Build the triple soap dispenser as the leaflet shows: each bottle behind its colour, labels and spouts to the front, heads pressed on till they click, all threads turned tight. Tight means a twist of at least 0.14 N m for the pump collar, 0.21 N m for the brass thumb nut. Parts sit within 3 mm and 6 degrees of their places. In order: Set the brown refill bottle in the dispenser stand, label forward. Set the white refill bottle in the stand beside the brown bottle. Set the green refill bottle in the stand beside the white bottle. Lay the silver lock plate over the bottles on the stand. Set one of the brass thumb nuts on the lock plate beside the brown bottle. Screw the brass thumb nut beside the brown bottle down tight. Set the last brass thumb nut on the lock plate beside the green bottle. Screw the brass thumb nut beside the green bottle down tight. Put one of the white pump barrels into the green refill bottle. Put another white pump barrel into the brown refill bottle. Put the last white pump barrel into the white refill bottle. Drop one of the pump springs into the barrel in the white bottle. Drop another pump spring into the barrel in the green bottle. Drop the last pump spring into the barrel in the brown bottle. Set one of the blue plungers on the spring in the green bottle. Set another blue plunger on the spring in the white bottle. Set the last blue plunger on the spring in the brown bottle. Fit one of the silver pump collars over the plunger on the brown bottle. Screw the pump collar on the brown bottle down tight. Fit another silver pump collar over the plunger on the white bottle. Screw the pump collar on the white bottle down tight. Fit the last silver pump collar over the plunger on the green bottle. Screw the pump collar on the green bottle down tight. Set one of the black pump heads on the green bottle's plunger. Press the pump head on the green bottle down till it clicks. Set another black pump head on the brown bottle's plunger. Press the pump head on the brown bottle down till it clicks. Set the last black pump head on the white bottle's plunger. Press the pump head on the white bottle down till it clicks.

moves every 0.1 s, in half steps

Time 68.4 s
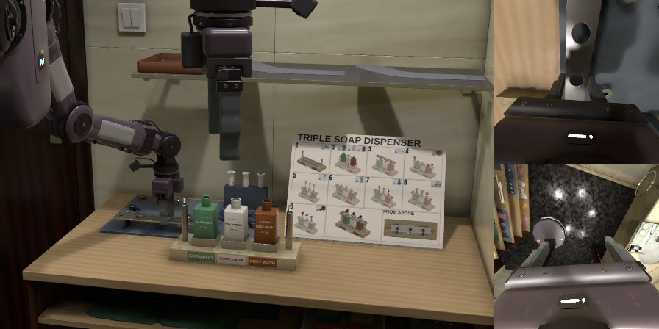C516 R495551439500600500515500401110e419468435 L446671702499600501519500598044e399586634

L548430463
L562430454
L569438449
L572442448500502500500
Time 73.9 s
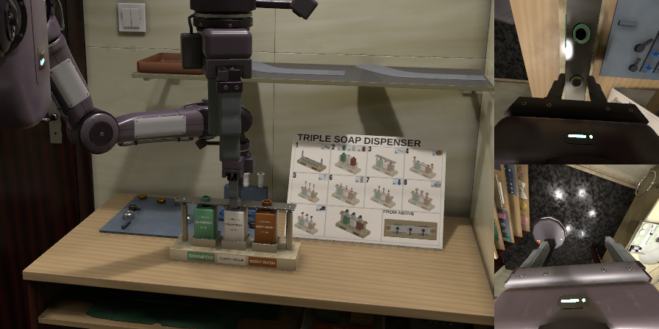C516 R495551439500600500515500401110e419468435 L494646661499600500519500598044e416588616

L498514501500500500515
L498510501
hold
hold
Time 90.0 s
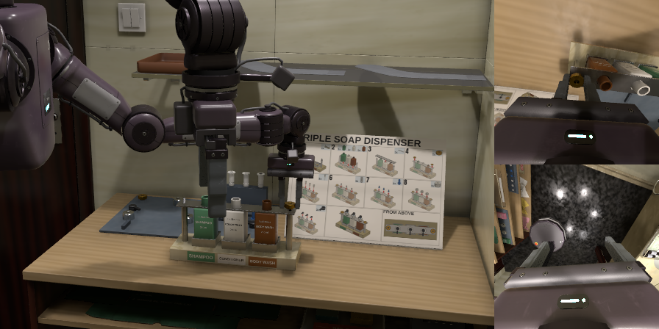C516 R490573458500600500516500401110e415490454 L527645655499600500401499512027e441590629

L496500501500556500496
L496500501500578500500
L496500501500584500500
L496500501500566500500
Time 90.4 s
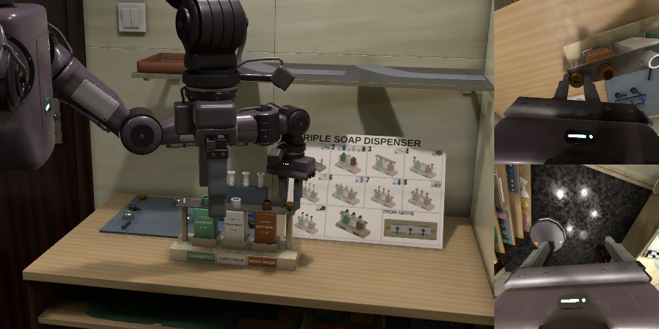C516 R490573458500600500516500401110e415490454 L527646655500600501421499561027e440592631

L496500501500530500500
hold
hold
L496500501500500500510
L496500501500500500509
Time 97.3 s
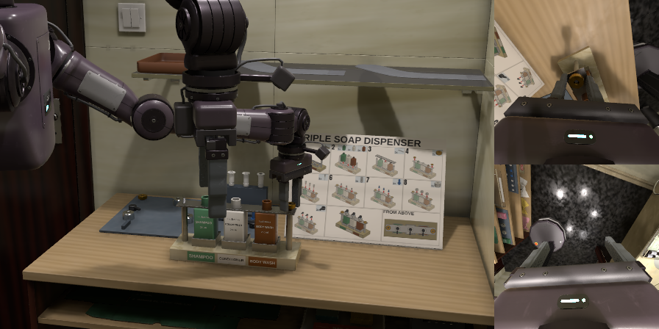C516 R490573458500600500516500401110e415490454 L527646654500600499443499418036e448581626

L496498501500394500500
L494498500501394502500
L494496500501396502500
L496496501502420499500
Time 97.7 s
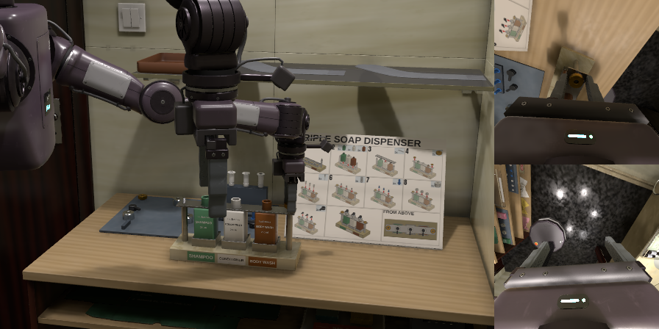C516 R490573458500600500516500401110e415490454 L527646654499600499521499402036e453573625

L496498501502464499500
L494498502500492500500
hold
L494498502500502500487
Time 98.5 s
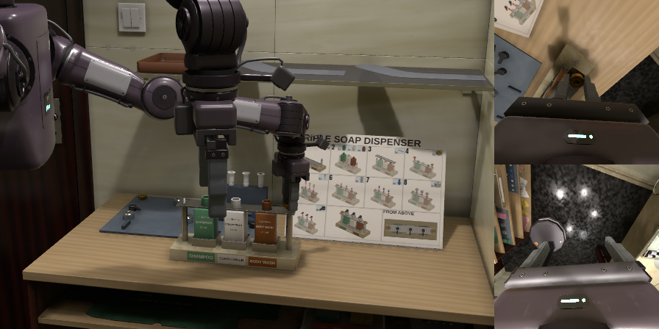C516 R490573458500600500516500401110e415490454 L527646655500600500536500407027e453572625

L496498499
L496498499499524498500
L496498499499568498500e490520502
L496498499500596500500
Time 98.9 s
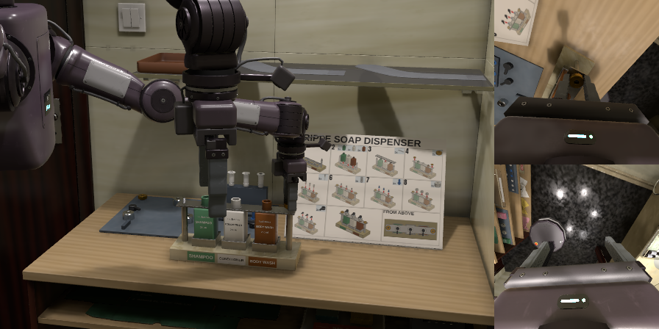C516 R490573458500600500516500401110e415490453 L527646655500600500512500401027e452574625

L496498499500604500500
L496498499500606500500
L496498501500606500500e481532511
L496498501500604500500
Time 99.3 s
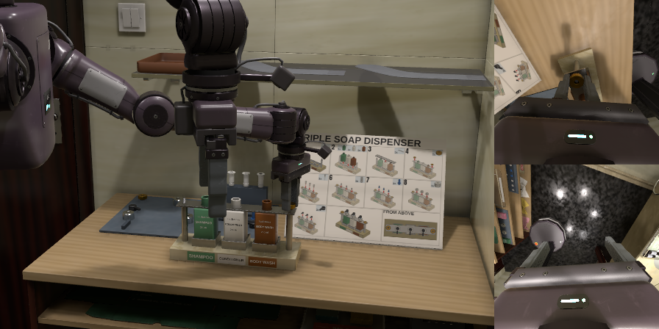C516 R490573458500600500516500401110e415490453 L527646655500600500436500423027e448582626

L496498501500604500500
L496498501500606500500
L496498501500606500500
L496498501500604500500
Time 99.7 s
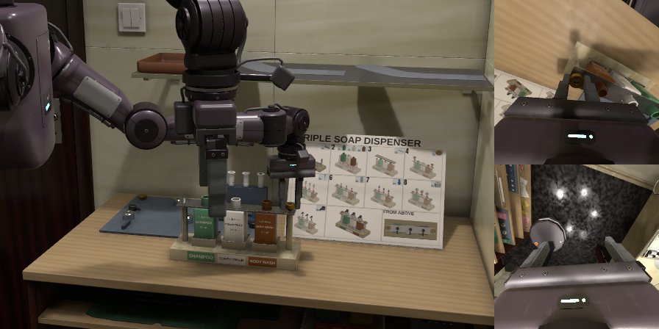C516 R490573458500600500516500401110e415490453 L527646655500600500400500494027e442588629

L496498501500604500500
L496498501500606500500
L496498501500604500500
L496498501500580500500
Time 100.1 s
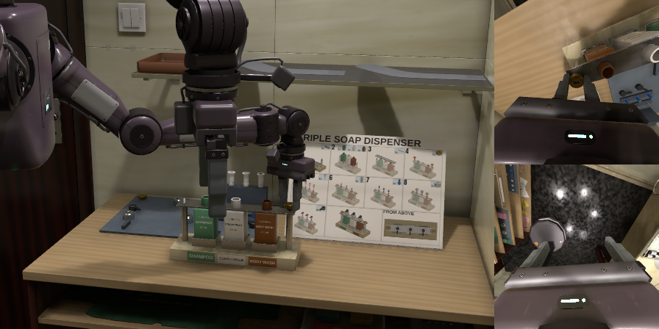C516 R490573458500600500516500401110e415490453 L527646655500600500427500568027e439592630

L496498501500538500500
hold
hold
L498498501500498500510
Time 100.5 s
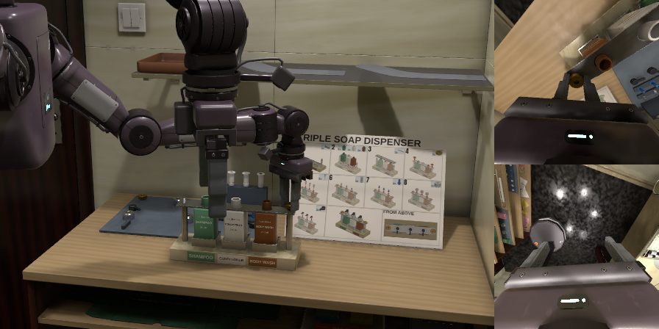C516 R490573458500600500516500401110e415490453 L527646655500600500440500580027e439592631

hold
L498498501500500500500
hold
hold
hold
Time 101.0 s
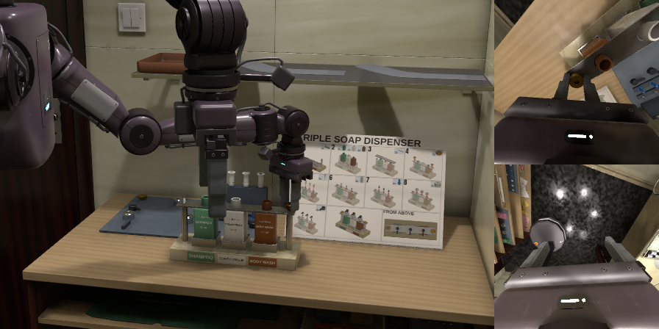C516 R490573458500600500516500401110e415490453 L527646655500600500439500580027e439592631

hold
hold
L496500501500492500500
L494500502500454500500
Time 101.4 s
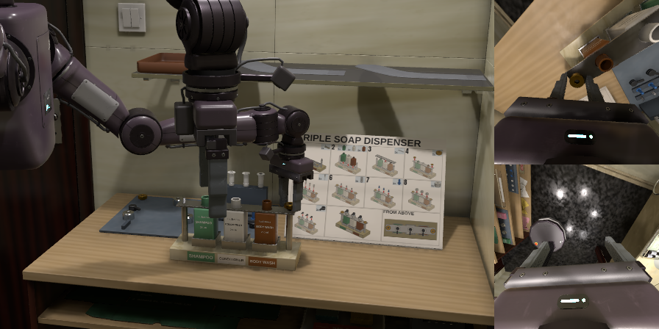C516 R490573458500600500516500401110e415490453 L527646655500600500434500575037e439592631

L494498502500414500500
L496498501500398500500
L496500501500396500500
L496498501500394500500
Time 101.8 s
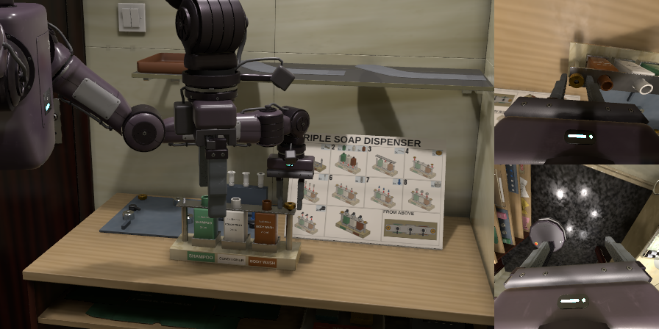C516 R490573458500600500516500401110e415490453 L527646655500600500400500506037e442590629

L496498501500394500500
L498498501500396500500
L496498499500396500500
L496498499500396500500
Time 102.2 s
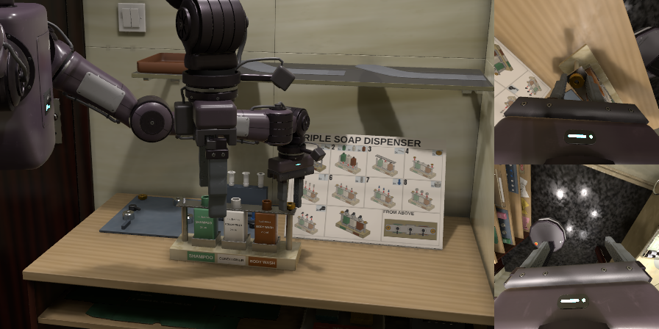C516 R490573458500600500516500401110e415490453 L527646654500600500427500431037e446584627

L496498501501396502500
L496496501501396502500e524460495
L496498499500396500500
L494498502500394500500
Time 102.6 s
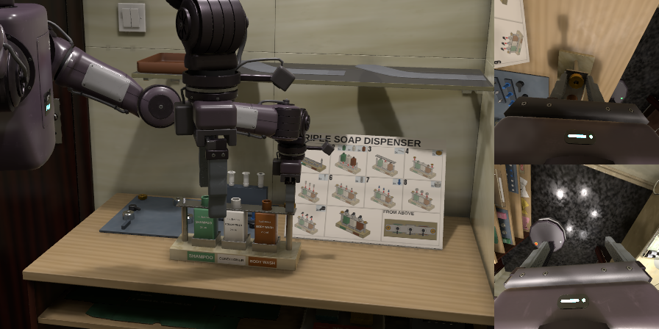C516 R490573458500600500516500401110e415490454 L527646654499600499490499401037e451576625

L494496502500402500500
L494498502502440499500
hold
L496498499500498500500
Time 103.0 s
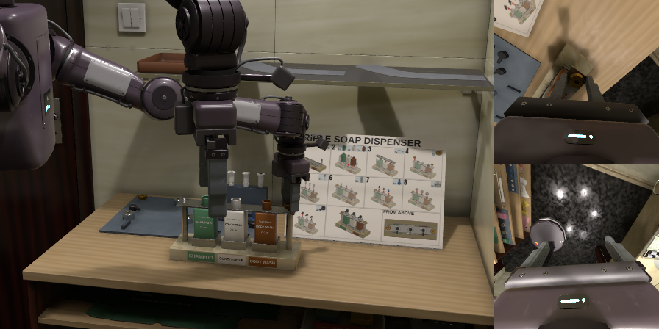C516 R490573458500600500516500401110e415490454 L527646655500600500537500407037e453572625

L496498499500500500487
hold
L494498502
hold
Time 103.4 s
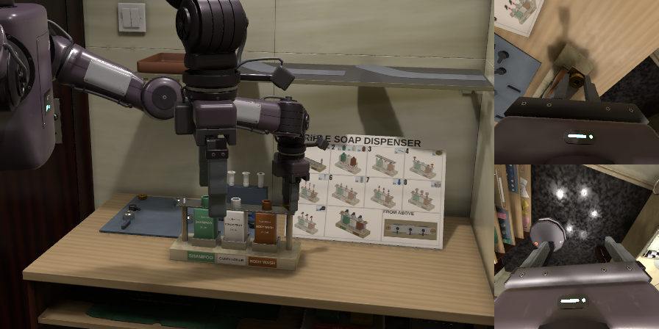C516 R490573458500600500516500401110e415490454 L527646655500600500537500407027e453572625

L496498499500508500500
L496498499500546500500
L496498499497586499496
L496498499498604501500e487528505
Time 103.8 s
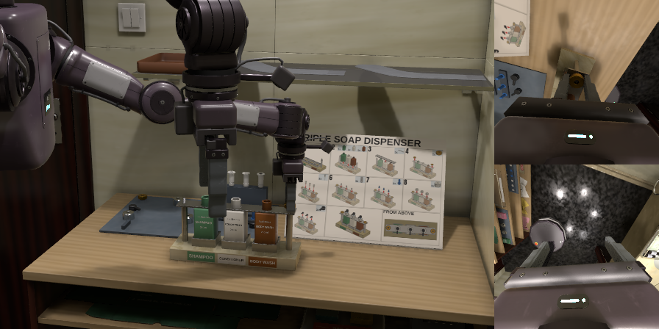C516 R490573458500600500516500401110e415490454 L527646655500600500503500400027e452574625

L496498499500606500500
L496498501499606498500
L496498501499606498500
L496498501500606500500
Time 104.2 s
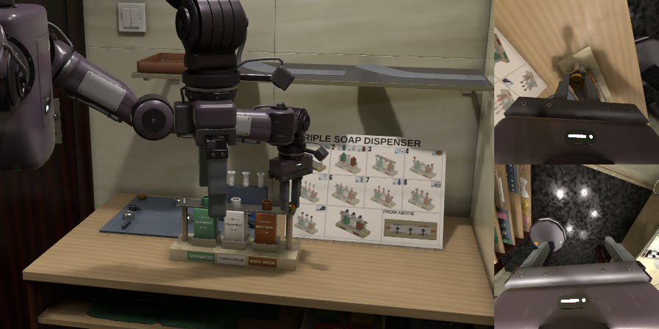C516 R490573458500600500516500401110e415490454 L527646655500600500422500437027e447582626

L496498501500606500500
L496498501500604500500
L496498501500604500500
L496498501500604500500
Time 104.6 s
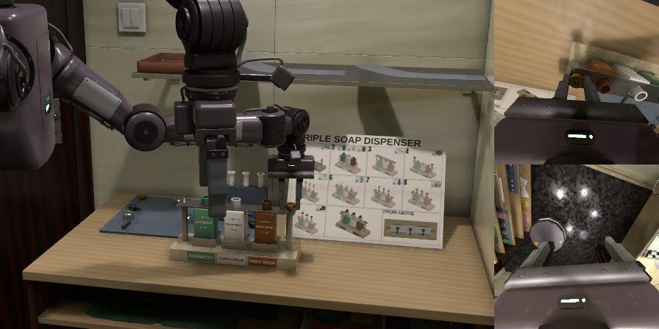C516 R490573458500600500516500401110e415490454 L527646655500600501401500514027e442589629

L496498501500604500500
L496498501500606500500
L496498501500598500500
L496498501500560500500
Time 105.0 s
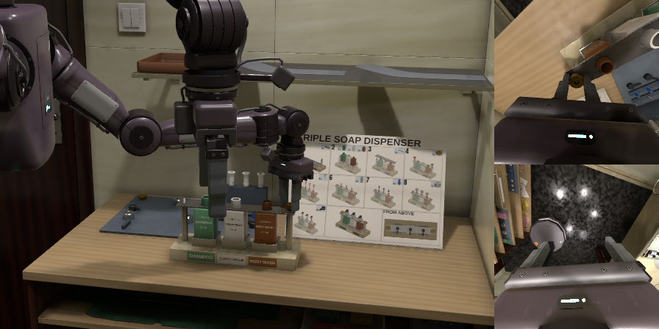C516 R490573458500600500516500401110e415490454 L527646655500600501437500578027e439592630

hold
hold
L498498501500500500510
L498498501500500500509
hold
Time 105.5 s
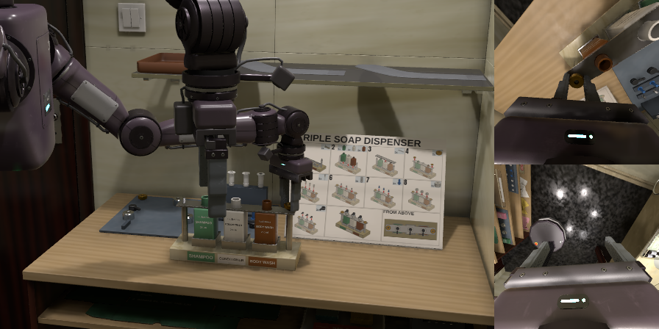C516 R490573458500600500516500401110e415490454 L527646655500600501440500580033e439592631

hold
L496498501500492500500
L496498501500454500500
L496500501500414500500
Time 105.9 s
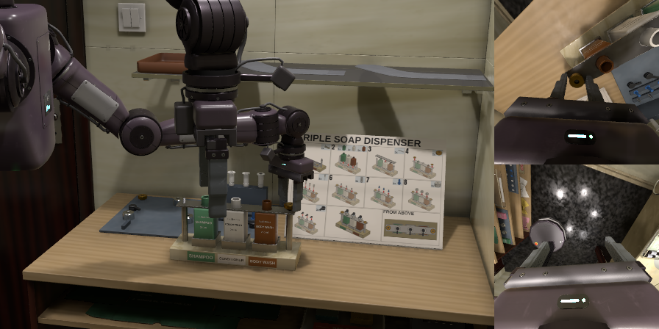C516 R490573458500600500516500401110e415490454 L527646655500600501428500569036e440592630

L496500501500398500500
L496498501500394500500
L496498501500394500500
L496498501500396500500
